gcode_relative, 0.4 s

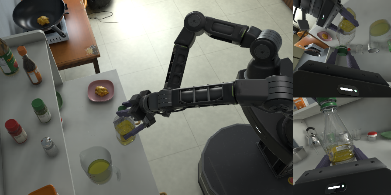R 717 -139 854, 94 27 -18, 28 -96 0, 73. L 698 -142 1003, 52 -50 -70, 69 72 0, 35. Camera 801 536 2048, -16 -55 -82, -95 31 -1

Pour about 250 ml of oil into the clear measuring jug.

T1 G91 G1 X0.5 Y0.7 Z-0.3 A0.0 B0.0 C0.0 S67.0
T2 G91 G1 X2.3 Y2.0 Z2.0 A-0.4 B-0.3 C-26.3 S0.0
